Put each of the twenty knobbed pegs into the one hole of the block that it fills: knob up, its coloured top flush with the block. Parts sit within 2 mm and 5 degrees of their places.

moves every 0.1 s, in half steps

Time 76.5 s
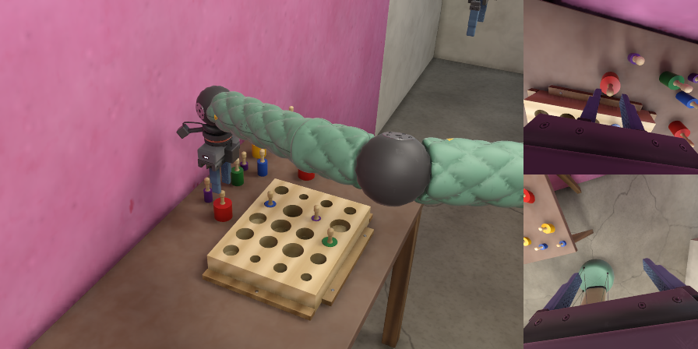C534 R645655658500600500547500588110e760631702 L472710547501600500547500588034e552630450

hold
hold
hold
hold
L503518497
L503538497
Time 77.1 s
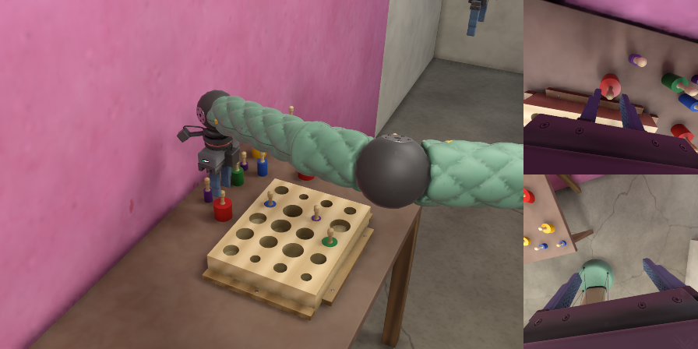C534 R646655658500600500547500588110e760631702 L472713547500600500547500588034e551631450

L503540497
L501528499
L501512499
hold
L504496499
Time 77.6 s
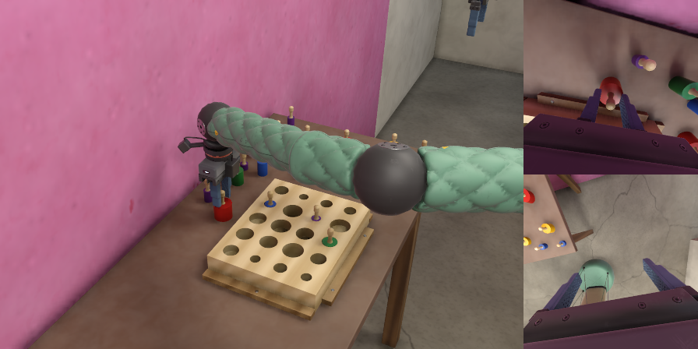C534 R645655658500600500547500588110e760631702 L472719547500600500547500588034e551635450

L503498500500500500466
L501498499e496504524
hold
hold
hold
hold
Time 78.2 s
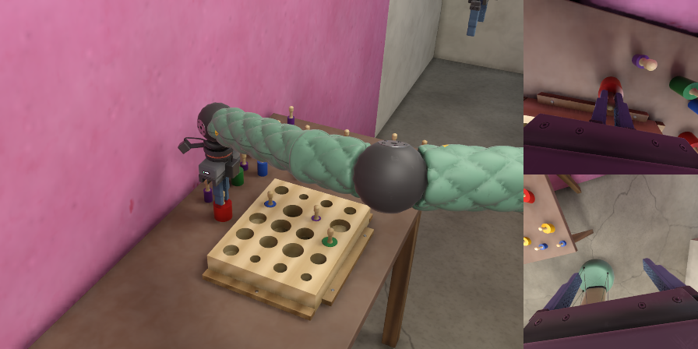C534 R645655658500600500547500588110e760631702 L472719547500600500547500588013e551634451

L503486500
L503472500
L507452493
L514430486e504478496
L525420472e508472477
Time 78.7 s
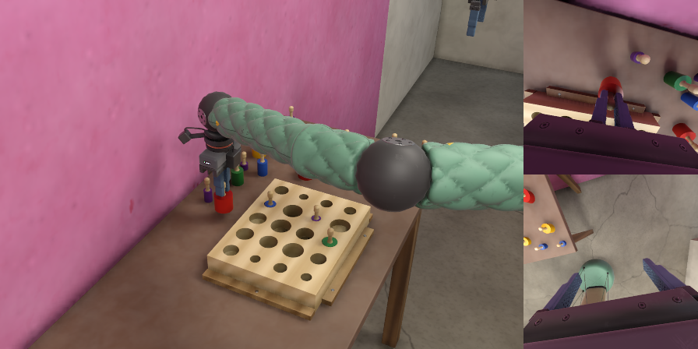C534 R645655658500600500547500588110e760631702 L473710546500600500547500588013e552630447

L541424456e514474455
L552444442e517484441
L561462433e521496428
L566480428e525502421
L568492426e527508422
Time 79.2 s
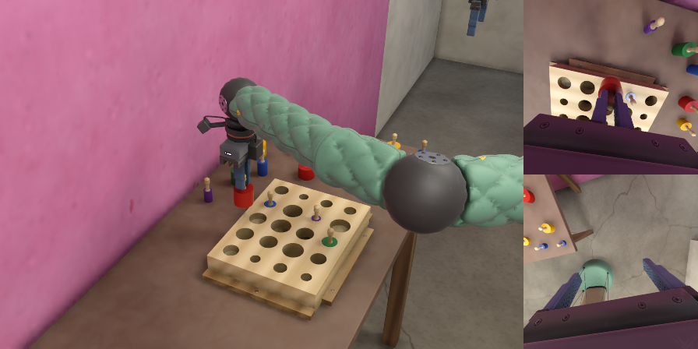C534 R645655658500600500547500588110e760631702 L488697530499600500547500588013e559625425

L568502426e527514428
L568508426e531522424
L568510426e531524429
L565514429e532524433
L559516438
